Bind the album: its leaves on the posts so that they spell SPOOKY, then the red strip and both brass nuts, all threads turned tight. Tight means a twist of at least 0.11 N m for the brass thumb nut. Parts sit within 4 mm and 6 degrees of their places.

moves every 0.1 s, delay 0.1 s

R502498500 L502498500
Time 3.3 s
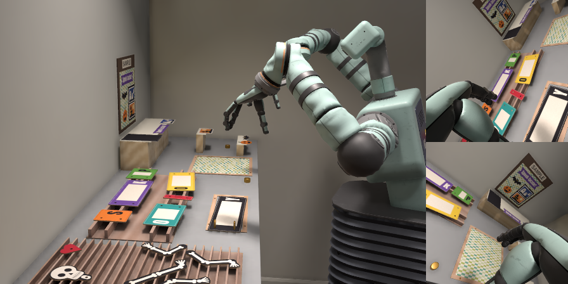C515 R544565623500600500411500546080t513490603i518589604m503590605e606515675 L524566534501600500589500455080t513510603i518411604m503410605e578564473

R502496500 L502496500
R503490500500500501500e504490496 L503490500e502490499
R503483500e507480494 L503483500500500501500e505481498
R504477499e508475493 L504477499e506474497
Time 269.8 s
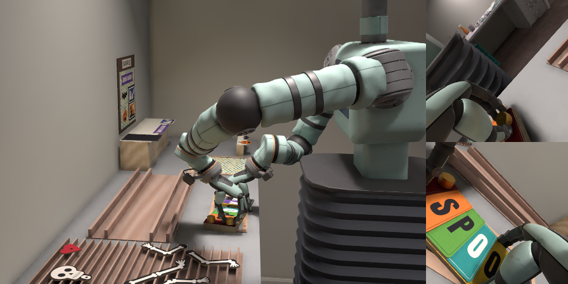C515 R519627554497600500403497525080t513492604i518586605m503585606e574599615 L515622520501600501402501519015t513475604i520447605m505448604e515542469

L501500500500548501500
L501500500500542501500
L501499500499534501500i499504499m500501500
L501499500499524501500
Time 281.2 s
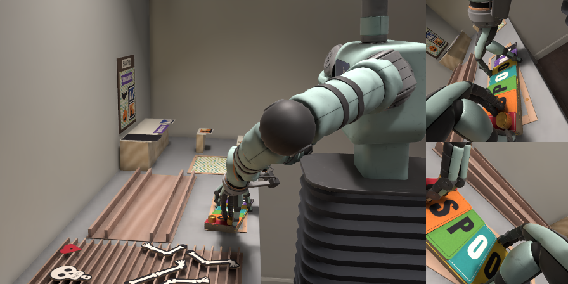C515 R519627554497600500403497525080t512492604i518585605m503585605e574599615 L515621519500600500537500407031t513483605i520439606m505439606e533542434

L501499501500473500500
L501499501500470500500
L501499501501473501500
L502499501501479501500
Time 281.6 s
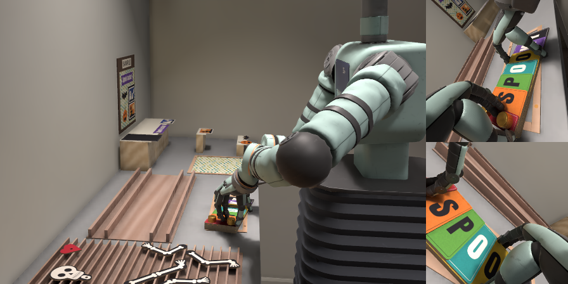C515 R519627554497600500403497525080t512492604i518585605m503585605e574599615 L515622519500600501575501434031t513483605i520439606m505439606e542558432

L502499501500487500500e502511505
hold
L501499500500499500500
L501499500
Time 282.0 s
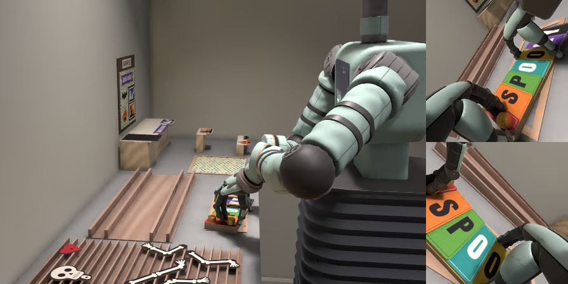C515 R519627554497600500403497525080t512492604i518585605m503585605e574599615 L516622519500600501582501443031t513483605i520439606m505439606e542561433

Lt500498500i500501500m500501500
L501499501499500500500t500494500i500506500m500506500
L501500501
L500500501499500500500t500494500i500506500m500506500
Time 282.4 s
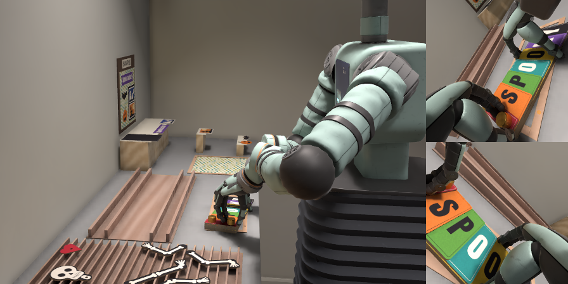C515 R519627554497600500403497525080t512492604i518585605m503585605e574599615 L516622519500600500582500443025t513480605i520442606m505442606e542561433

Lt500497500i500503500m500502500
L501498501500504500500t500495499i500503499m500503499
Ri499489502m501498500 L501498500500511500500t500497500i500502500m500502500
L500498500500518500500t500496499i500503499m500502499
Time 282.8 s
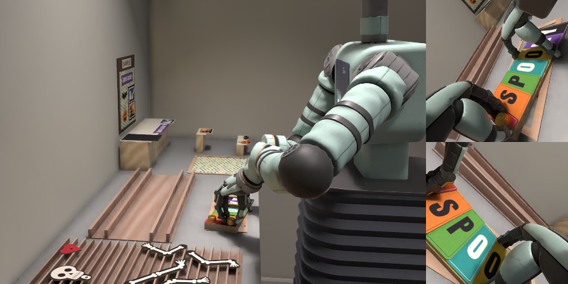C515 R519627554497600500403497525080t512492604i517585605m503585605e574599615 L516622519500600500577500437016t513475605i520446605m505447605e542559433

L500498500500525500500t500495498i499504499m500503499
L500499500499527500500m500502499
L500499500500525500500t500494499i499504499m500503499
L500498501500524499500t500495499
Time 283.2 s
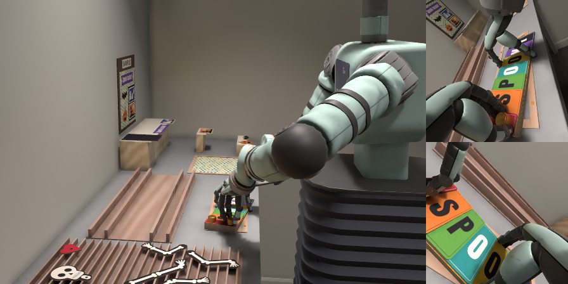C515 R519627554497600500403497524080t512492604i517585605m503585605e574599615 L515622519499600499552500415014t513474604i520447605m505448605e538552432

L500498501500522499500
L501498501500522500500m500502500
L502498501500523500500
L502499501500522499500
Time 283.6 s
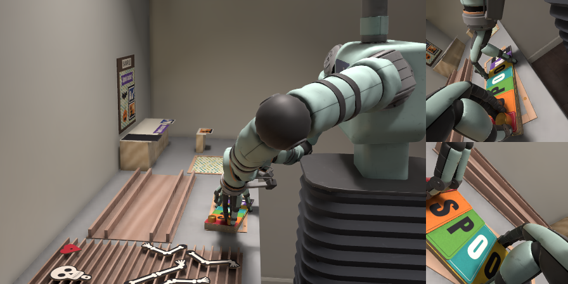C515 R519627554497600500403497524080t512492604i517585605m503585605e574599615 L515622519500600500520500402014t513475604i520447605m505448605e532541435

L500499500499521500500e477465529
L498498500498520501500
L500498501499522500500
L503499501500526499500
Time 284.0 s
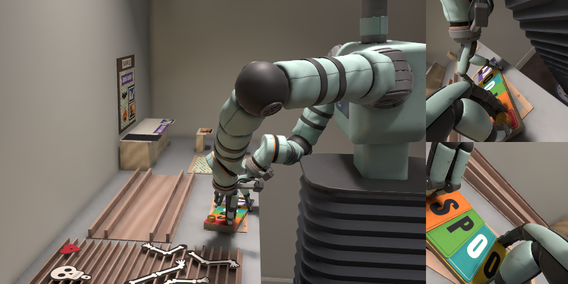C515 R519627554497600500403497524080t513492604i517585605m503585605e574599615 L515622519499600499488499401014t514475604i520447605m505448605e523528445

L503499501501528500500
L502499501500530500500
L502499501500536500500e491512519
Rt500519503i501489502 L502499501500543500500
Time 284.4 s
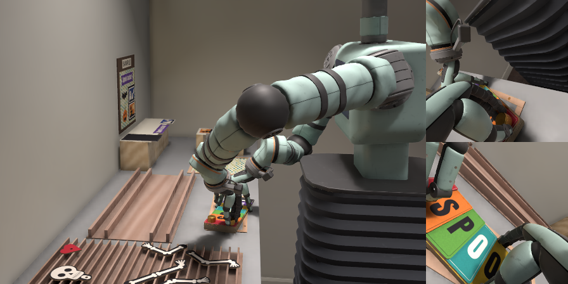C515 R519627554497600500403497525080t513492604i517585605m503585605e574599615 L515622519500600500439500421014t513475604i520448605m505448605e523539447

L501499501499547500500
L501499501499549500500
L501499501499549500500e486501540
L501499501499549501500
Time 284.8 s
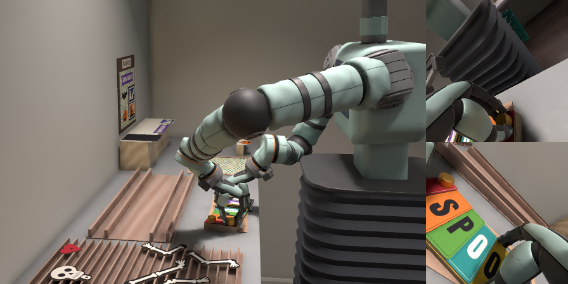C515 R519627554497600500403497525080t513492604i518585605m503585605e574599615 L515622519501600500402501482014t513475604i520448605m505449605e517541462

L501499502500550501500
L501499501499550501500
L502500501499549501500t498493498e496497532
L502500501499547501500
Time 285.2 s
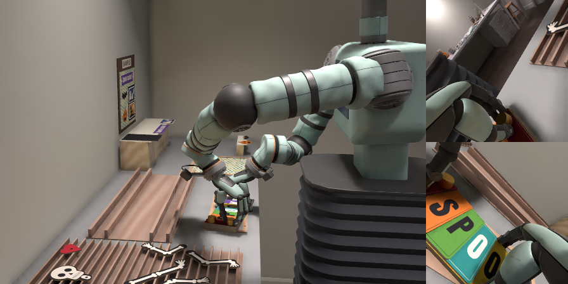C515 R519627554497600500403497525080t513492604i518585605m503585605e574599615 L515622520500600500412500547014t514475604i520447605m505449605e515542473

L502500500499541501500
L502500500500533501500t497495499
L501500500500524501500
L501500500500516501500
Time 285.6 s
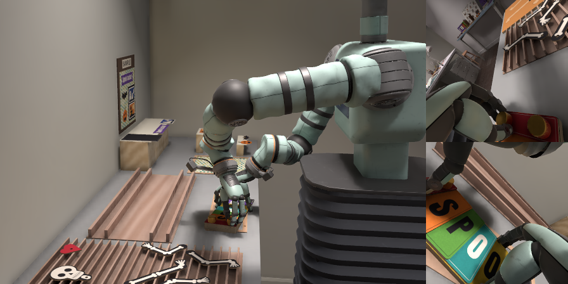C515 R519627554497600500403497525080t513492604i518585605m503585605e574599615 L516622520500600500451500587014t513475604i520447605m505449605e514541481

L502500501500508500500
hold
L501500500
hold
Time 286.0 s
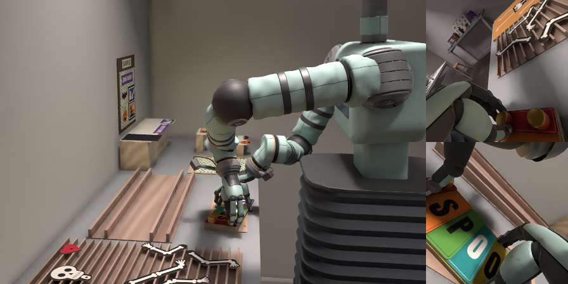C515 R519627554497600500403497525080t513492604i518585605m503585605e574599615 L516622520501600500461501592014t513474604i520447605m505448605e514541482

Lt499497499i500502499m500501499
L502500500500499502500t500499500i500501500m500501500
Lt500501500i500499500m500499500
L501500499t500502500i500498500m500498500
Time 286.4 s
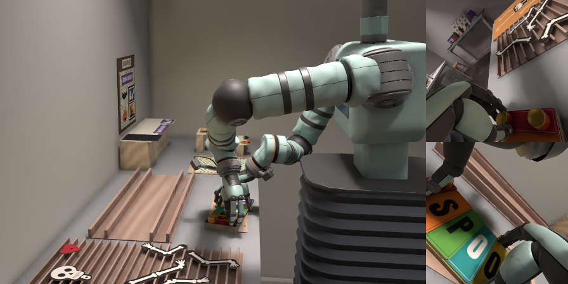C515 R519627554497600500403497525080t513492604i518585605m503585605e574599615 L516622520500600500461500592015t513475605i520446605m505448605e514541482

L501500499500498501500t500502500i500498500m500497500
L501500500500491501500t500503500i500497500m500497500
L500499500501482500500t500507500i500494500m500491500
L500499500501473500500m500490500
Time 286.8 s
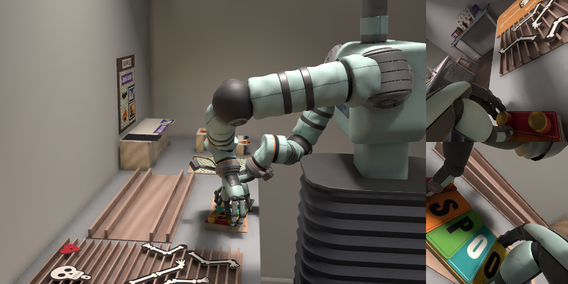C515 R519627554497600500403497525080t513492604i518585605m503585605e574599615 L516622520499600500452500588020t513478605i520443605m505446605e514541482

L500499500500464500500t500504500
L499499499500456500500m500498500
L499498499500451500500m500501500
L499498498501448500500t505499500
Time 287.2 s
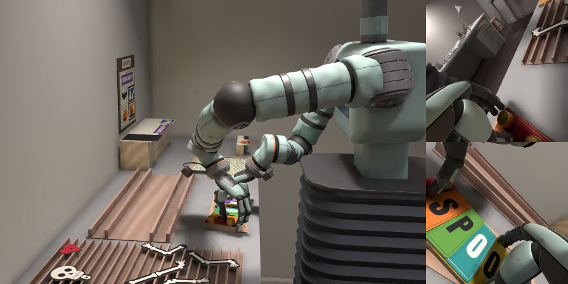C515 R519627554497600500403497525080t514492604i518585605m504585605e574599615 L516622520499600500411500546033t508483604i520439605m505437605e514541476

L499498497501446501500t508499500e507499463
L500498497500446500500t508499500
L501498499501447500500t502500500
L501498501501447500500t499500500e515497460
